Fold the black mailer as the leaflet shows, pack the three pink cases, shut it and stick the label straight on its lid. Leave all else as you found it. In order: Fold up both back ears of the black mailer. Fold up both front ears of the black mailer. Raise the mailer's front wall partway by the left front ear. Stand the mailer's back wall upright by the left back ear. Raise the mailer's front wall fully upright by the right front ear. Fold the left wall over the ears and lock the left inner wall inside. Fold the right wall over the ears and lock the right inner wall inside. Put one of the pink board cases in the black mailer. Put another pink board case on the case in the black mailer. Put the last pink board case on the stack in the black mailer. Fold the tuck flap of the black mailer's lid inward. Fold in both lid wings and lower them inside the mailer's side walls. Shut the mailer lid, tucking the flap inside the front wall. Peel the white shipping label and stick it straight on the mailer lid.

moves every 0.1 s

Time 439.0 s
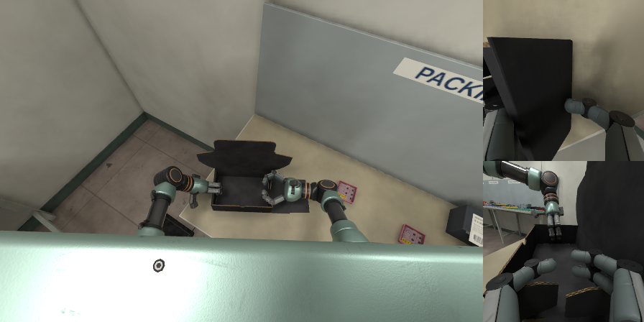C562 R521686321403516515514489598019t500482629i512518631m488519631e570626252 L475702322556582513417554513010t500510626i512483629m488484631e440627241 E502562

R501506493 L503501503517499502500
R501502494 L503501503517499501500
R501500495t500499501 L503501502518500501500t500490496m500511492
R501499497501500502500t500498501 L503503502518500500500
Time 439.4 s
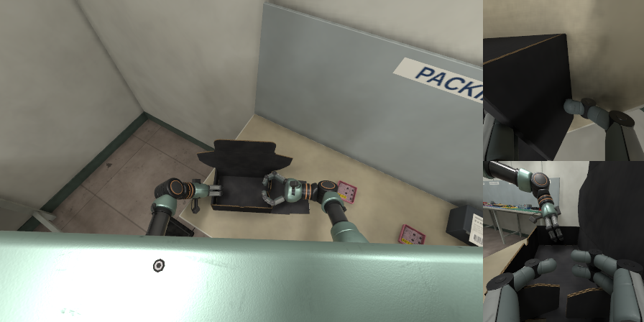C562 R521686320402516515514490599019t500482630i512518631m488519631e570626251 L475701324553578532415548524009t500509625i512483629m488484631e441627232 E502562

Rm500498500 L502505501517500499500
Rt500499500 L501506501515501499500
R499500501 L500508500
L500509499507501498500
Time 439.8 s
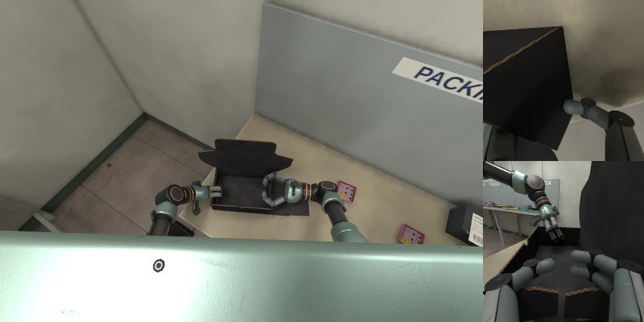C562 R521686320402515515514489598020t500480630i512518631m488517631e569626251 L475701326552575541415544528008t500509624i512483629m488484631e441626229 E502562

Rt500500499m500500499
hold
hold
Rt500501500 L501504499503502499500t500495498i500506497m500506496
Rm500501500 L501499500501500500500t500501500i500501500m500501500
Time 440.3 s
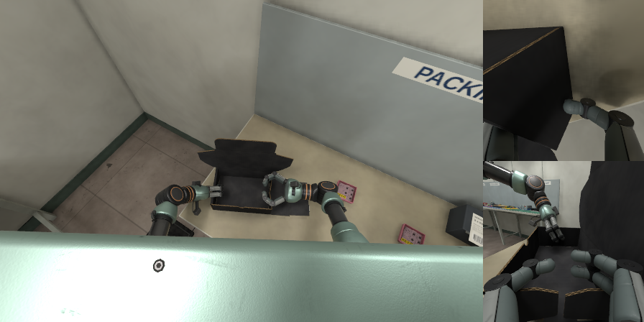C562 R521685320402515515514489598020t500480629i512518631m488517630e569626251 L475701325551576541414544527008t500509624i512483629m488483631e441626229 E502562

L501498500t500502500i500499500m500499500
Rm500501501 L501497500t500503501i500497500m500497500
Rt500501500m500501501 L500496499t500504501i500496500m500496500
L500494499t500511503i500491500m500492499
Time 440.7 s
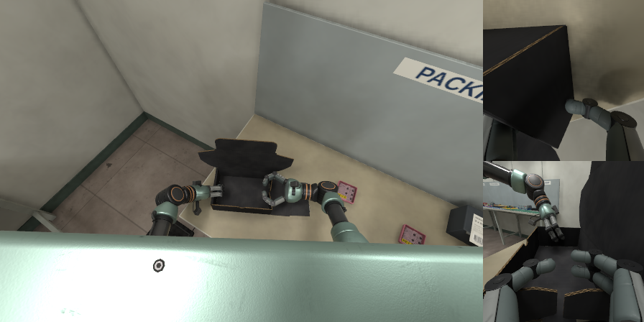C562 R521685320402515515514489598020t500481629i512518631m488518630e570626250 L475699325552575542415544527014t500512625i512480629m488480631e442626227 E502562

L500482499t500516504i500489501m500490499
L500469499499500500500t500514504i500493501
L500464498497498499500t500509503m500496500
L501466498494496498500t500505502
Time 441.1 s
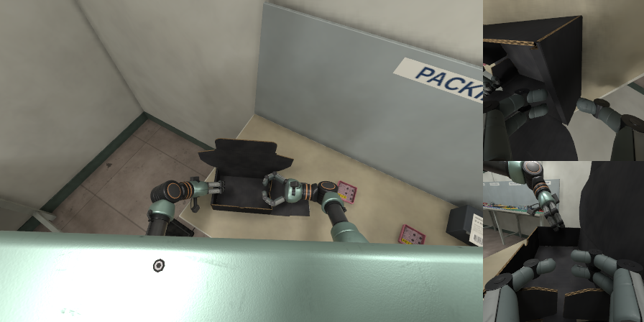C562 R521685320402515515514489598020t500481629i512518631m488518631e570626250 L475688325552575541415545526039t500528630i512471630m488471631e442625224 E502562

L502474497485490494500t500502500
L504480496475483490500
L505486494471480489500
L507488494469479488500
